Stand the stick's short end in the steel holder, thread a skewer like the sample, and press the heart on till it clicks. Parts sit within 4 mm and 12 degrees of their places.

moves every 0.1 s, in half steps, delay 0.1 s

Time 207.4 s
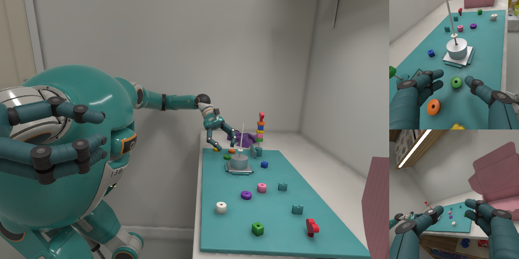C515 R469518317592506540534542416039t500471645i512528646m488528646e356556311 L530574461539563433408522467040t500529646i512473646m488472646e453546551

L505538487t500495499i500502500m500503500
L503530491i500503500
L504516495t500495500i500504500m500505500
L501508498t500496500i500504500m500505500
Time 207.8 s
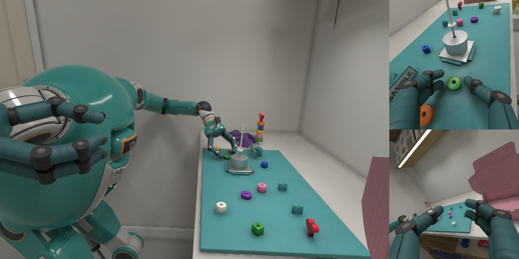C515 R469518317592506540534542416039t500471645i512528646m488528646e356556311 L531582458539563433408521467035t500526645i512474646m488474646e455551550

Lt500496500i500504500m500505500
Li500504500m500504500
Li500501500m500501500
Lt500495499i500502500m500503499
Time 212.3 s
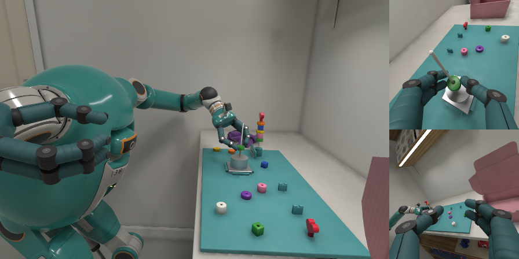C515 R471518318591507541535540416038t500472645i512528646m488528646e357556309 L539563435546563438412525461022t500520645i512481645m488479647e483544537

R582514514482478498500t500506498i500495499m500495499 L499496502t500503500i500497500m500497500
R596518522478474496500t500498501i500500501m500500501e596470411 L495492509t500504500i500495500m500496500
R602522530475474498500 L488484517t500508500i500491501m500492500
R600524536475474498500t500496501i500502501m500502501 L476470532t500510500i500491501m500492500
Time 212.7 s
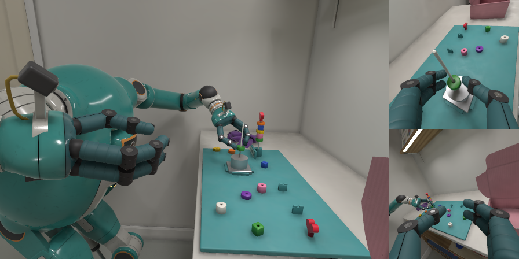C515 R489522321583512555551528418032t500476645i512525646m488525646e373552293 L538562436546564438412525461030t500524645i512478646m488476647e482543538

R597528543475472498500 L467454545t500504500i500496501m500497500
R593530548475472498500 L468436552498500499500
R589532553473472497500e614444460 L470422553494502500500
R584532557475474498500e608438471 L474416548494502500500
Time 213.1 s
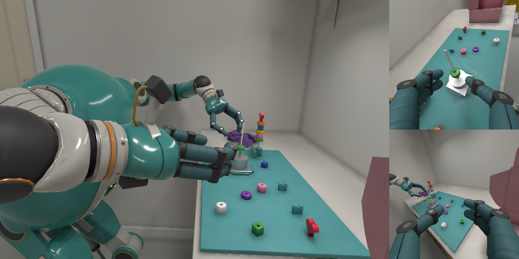C515 R509528331570522568567513427036t500473645i512526647m488526647e397544279 L532550446546563437412525460041t500530646i512472647m488471647e473531546

R575532557477474498500e604438482 L477414541494504498500e443448522
R560528551480478497500e590442492 L480426533e467496514
R548526545484484496500e568440499 L484442528496502501500e485522507
R539524539488486498500e559444502 L487448525496502501500e494524504
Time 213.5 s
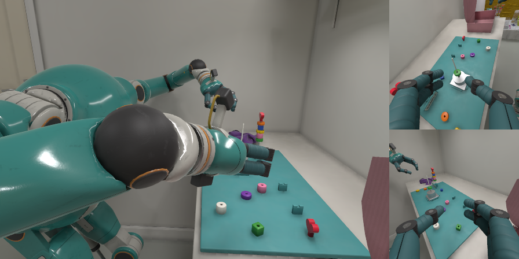C515 R524535343557532576580501440036t500473645i512526647m488526647e420531275 L527534454545560434411524461040t500529646i512472647m488472647e461520551

R536520536488486498500e560456504 L487448525496502499500e496518505
R535522534487486500500 L485454524496502499500
R530520534487486500500 L487454523
R529522538488486498500e564546512 L487456523498502499500
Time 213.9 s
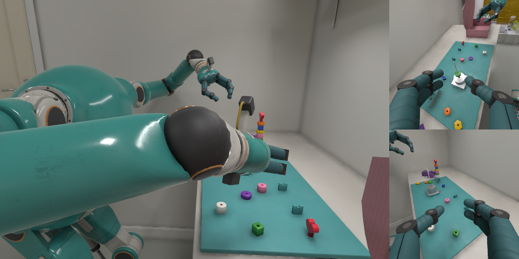C515 R532539351549539578586495449036t500473645i512526647m488526647e433522276 L524523459545558432411524461040t500529646i512472647m488472647e460525552

R529526542488486498500e567564515 L485454524496502499500
R539534558484482498500e589564530 L479440535496502499500
R545546576477476498500 L472428549496502501500
R546544586475472498500 L468424554494502500500
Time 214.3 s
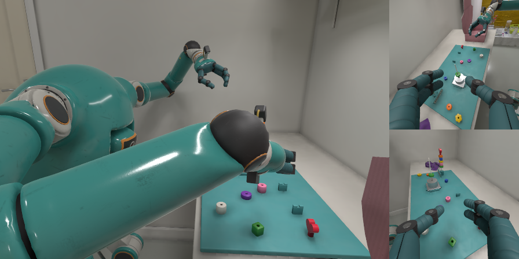C515 R539546363539547580592488462036t500473645i512526647m488526647e449533280 L520511466545556430411524462040t500529646i512472647m488472647e459527552

R538554590475470498500 L468440554494502500500
R532554590475472498500 L474460544496502499500
R527556586475474498500 L481480529
R522560580476474496500 L491492514
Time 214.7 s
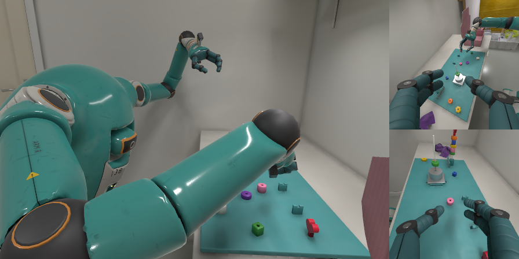C515 R546558382523561576597482486036t500473645i512526647m488526647e472541293 L514500476544553427410523462040t500529646i512472647m488472647e459529552

R516560569478476496500
R509548546484482498500
R504532525490488499500 L500500500
R501516509
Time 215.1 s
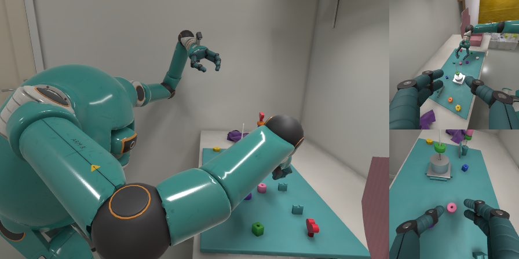C515 R549569394512571570598479504036t500473645i512526647m488526647e485544306 L513499477544553428410523462040t500529646i512472647m488472647e459529552

hold
hold
R499508504
R499518508
R499530515
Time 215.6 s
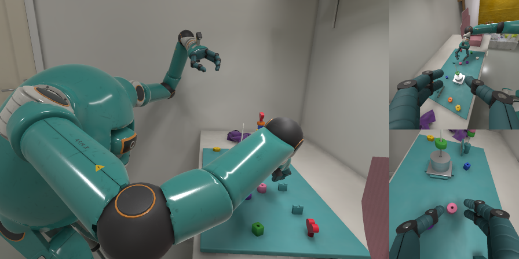C515 R549571395512571569598479506036t500473645i512526647m488526647e486544308 L513499477544553428410523462040t500529646i512472647m488472647e459529552

R500536517i500499500m500499500
R501534515t500503499i500496499m500496499
R500526511t500503500i500496500m500496500
R501516504t500504500i500495500m500495500
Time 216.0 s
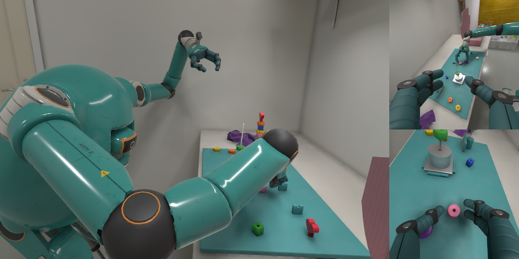C515 R549578398511571569598479506035t500473645i512525647m488525647e486548310 L513499477544553428410523462040t500529646i512472647m488472647e459529552

Rt500504501i500495500m500495500
R500502500t500504501i500495500m500495500
Rt500504500i500497500m500497500
Rt500504499i500497499m500497499
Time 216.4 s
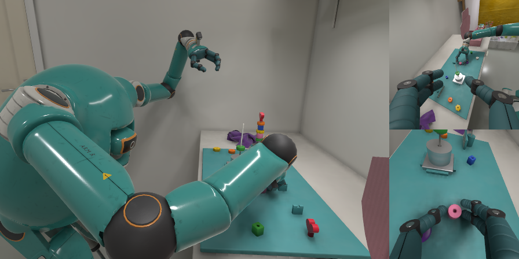C515 R549580399512571569598479506024t500478646i512519647m488519647e486549310 L513499477544553428410523462040t500529646i512472647m488472647e459529552

Rt500504499i500497499m500496499
R500498500i500497499
R500486500t500503499m500496499
R500472500i500498500m500495499
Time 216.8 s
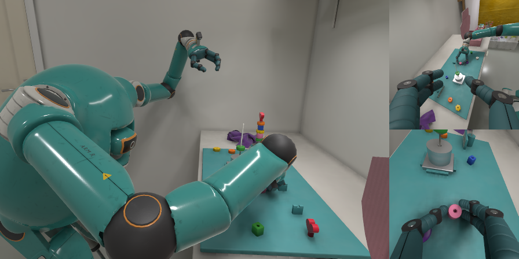C515 R549580399512571569598479506019t500480645i512516646m488518647e486549310 L513499477544553428410523462040t500529646i512472647m488472647e459529552

R497452503500506500500m500496499
R492434510500514500500
R479420522498520499500t500501499m500497499
R468410535498522499500t500501500i500501501
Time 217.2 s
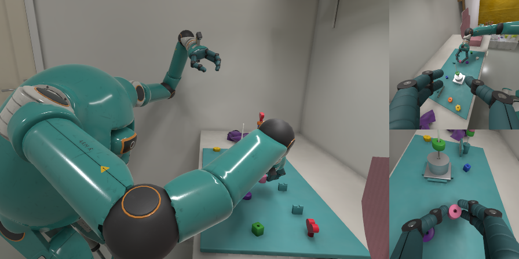C515 R549570400515571569598479501018t500481645i512514646m488518647e486544309 L513499477544553428410523462040t500529646i512472647m488472647e459529552

R460412547500524500500i500501500m500498499
R457416555500526500500t500501500e519444511
R457420561500526500500i500501500m500498500
R457422566502526501500t500501500
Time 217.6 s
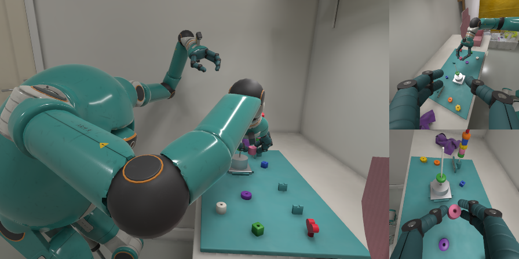C515 R541552409527572564596478484019t500480645i512515646m488517646e489533309 L513499477544553428410523462040t500529646i512472647m488472647e459529552

R467434569502524501500m500499500
R478446568500522500500
R492466557500516500500
R504486537500510500500
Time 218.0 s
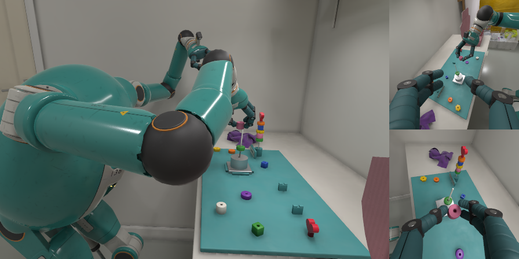C515 R534538423538571558592478467019t500480646i512516646m488518647e497523320 L513499477544553428410523462040t500529646i512472647m488472647e459529552

Rt500500499
R501500503i500501500
hold
Rt500501500i500499500m500498499
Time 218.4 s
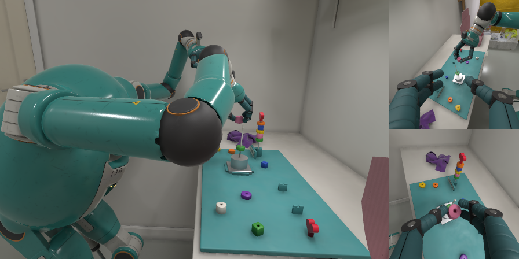C515 R534536428541572557590478463020t500480645i512516646m488518647e499521325 L513499477544553428410523462040t500529646i512472647m488472647e459529552

R503500503t500504499i500498499m500496498
R510500514499502497500i500497499m500496499
R518500526t500504499
R521504531497500497500
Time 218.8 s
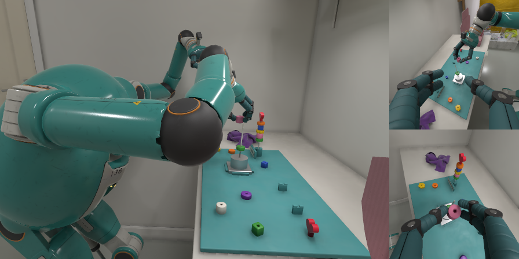C515 R535536429542571556590477462018t500480645i512515646m488517646e500521327 L513499477544553428410523462040t500529646i512472647m488472647e459529552

R520506526
R513506517499500497500t500502500i500501500
R506506508t500501500m500497499
R501510503
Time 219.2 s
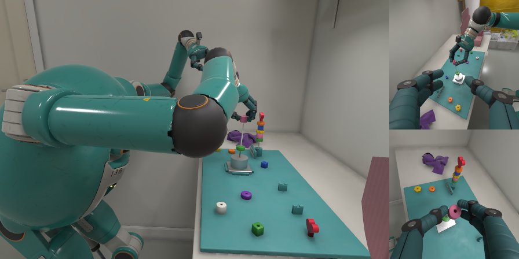C515 R539537435543572555589475463017t500481645i512514645m488517647e502521332 L513499477544553428410523462040t500529646i512472647m488472647e459529552

R500516500t500501500i500501501m500498499
R498532499t500501500i500501501
R497550501t500501500
R497568501t500501500i500501500m500499500
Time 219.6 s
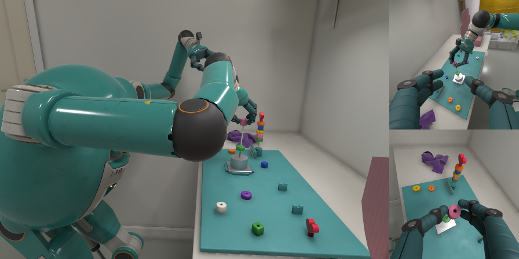C515 R539541435543571555589475463018t500480645i512515646m488517646e502523332 L513499477544553428410523462040t500529646i512472647m488472647e459529552

R497574501
R497566501t500500499
R497548501
R500526500
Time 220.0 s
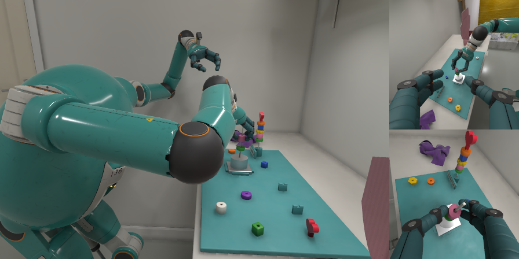C515 R539555435543571555589475462019t500480646i512516646m488518647e501532331 L513499477544553428410523462040t500529646i512472647m488472647e459529552

R500508500t500502500i500499500m500498499
Rt500504500i500498500m500496499
Rt500504499i500497499
hold
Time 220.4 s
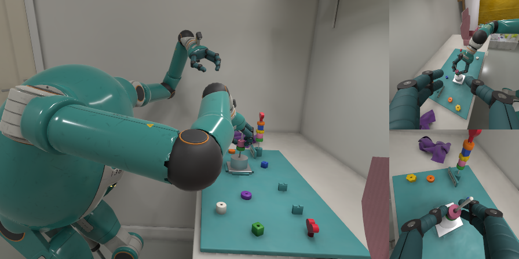C515 R539558435543571555589475462019t500480645i512516646m488517647e501534331 L513499477544553428410523462040t500529646i512472647m488472647e459529552

Rt500501500i500499500m500498500
Rt500500501i500501501m500499500
R500498500t500498501i500503501m500501500
Rt500497500i500504500m500503500
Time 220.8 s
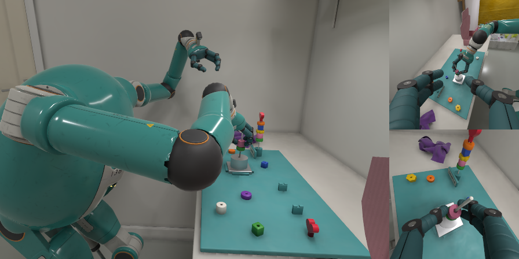C515 R539558435543571555589475462018t500481646i512514646m488518647e501533331 L513499477544553428410523462040t500529646i512472647m488472647e459529552

R499494497t500496500i500505500m500504500
R493488489t500494500i500508500m500507500
R486478480t500491499i500512500m500510499
R475462468
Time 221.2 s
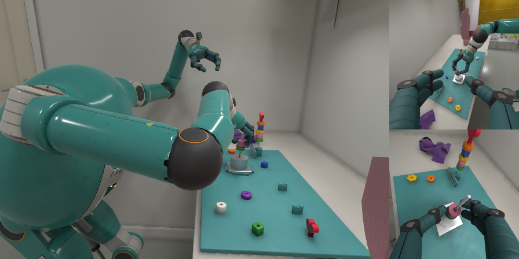C515 R538557435543571555589475462027t500476646i512520646m488522647e500533330 L513499477544553428410523462040t500529646i512472647m488472647e459529552

R468444471503498499500t500497500i500505500m500503500
R463434495504494499500
R463440531507490498500
R465462568509490499500
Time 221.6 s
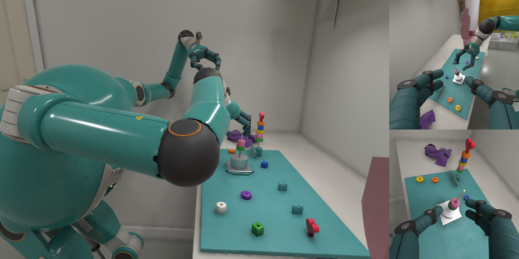C515 R532546430543570557590475463041t500470646i512528646m488528647e499527325 L513499477544553428410523462040t500529646i512472647m488472647e459529552

R470488591509490499500
R476514598509490499500
R478534596511490498500
R481550589511488498500
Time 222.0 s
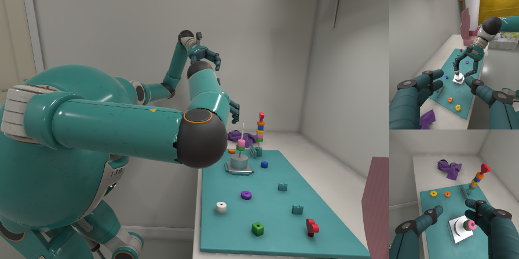C515 R525543447539566564592476469040t500471646i512528646m488528647e503527338 L513499477544553428410523462040t500529646i512472647m488472647e459529552

R485560584510488497500
R489570577510490497500
R490576569511490498500
R494578557510490497500
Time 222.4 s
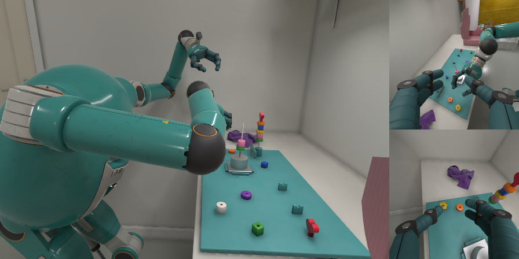C515 R522555466534560572594477475040t500471646i512528646m488528647e504538351 L513499477544553428410523462040t500529646i512472647m488472647e459529552

R497570544507492498500
R501552528506494500500
R502530513
R503512503
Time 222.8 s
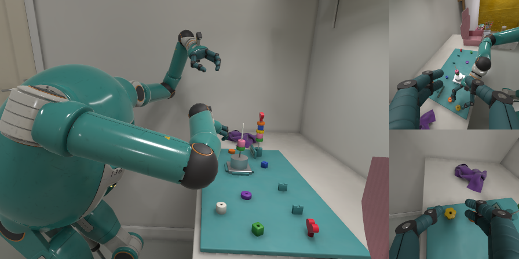C515 R521569476530556577595478479040t500471646i512528646m488528647e501549356 L513499477544553428410523462040t500529646i512472647m488472647e459529552

R500502500501500498500
R500500500
hold
R499504502
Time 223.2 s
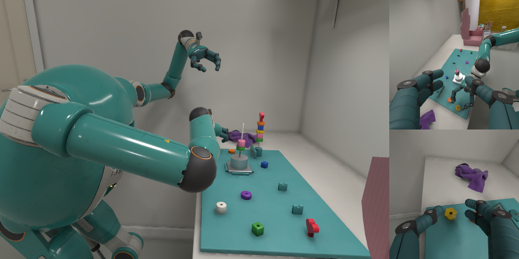C515 R521570477530555578595477479040t500471646i512528646m488528647e501550357 L513499477544553428410523462040t500529646i512472647m488472647e459529552

R501512504
R502524507
R500534511
R500540513t500502500i500499500m500498500
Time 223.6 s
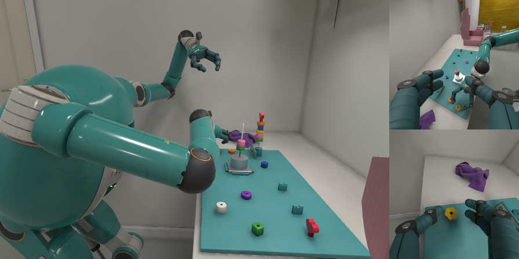C515 R521573478530555578595477479040t500471646i512528646m488528647e500551357 L513499477544553428410523462040t500529646i512472647m488472647e459529552

R502534513t500505499i500497500m500496499
R503526510t500506500i500495500m500495500
R501514504t500505500m500495500
R500506500t500505500i500495500m500496500
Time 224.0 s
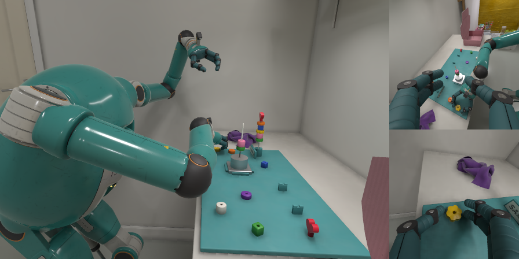C515 R522580480530555578595477479033t500475645i512526646m488525646e499555360 L513499477544553428410523462040t500529646i512472647m488472647e459529552

Ri500496500m500496500
Rt500501500i500499500m500499500
Rt500505498i500498499m500497499
Rt500508498i500495499m500494499
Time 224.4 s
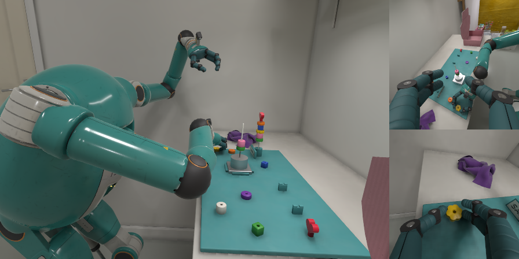C515 R521580480530555578595477479026t500478645i512521646m488521647e499556360 L513499477544553428410523462040t500529646i512472647m488472647e459529552

R502498501t500509497i500494498m500493498
R500484500t500504499i500498500m500495499
R501464498500502500500t500501500i500501501m500495499
R500444487500510500500t500500501m500496499
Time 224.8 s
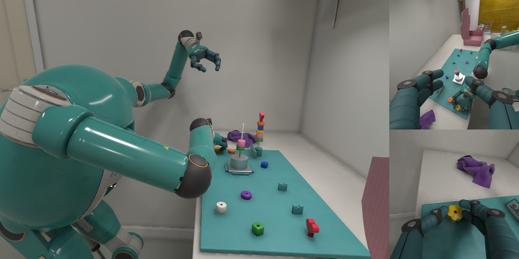C515 R522579480530555578595477479019t500482644i512517645m488520647e499555360 L513499477544553428410523462040t500529646i512472647m488472647e459529552

R499428472500516500500
R500424447500522500500t500502499
R503424427500526500500t500504499i500499500m500496499
R504432417500528500500
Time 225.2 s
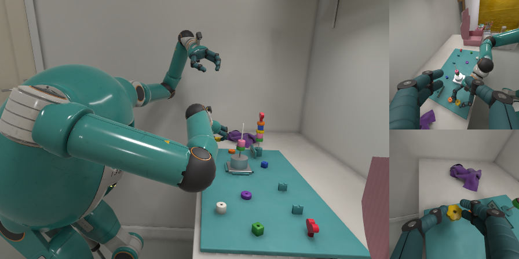C515 R522565474538555574592477469022t500480646i512519646m488520647e501550357 L513499478544553427410523462040t500529646i512472647m488472647e459529552

R504436412500528500500t500502500
R505440408500528500500i500501500m500497500
R508442407500528500500
R510444406500528500500t500501499
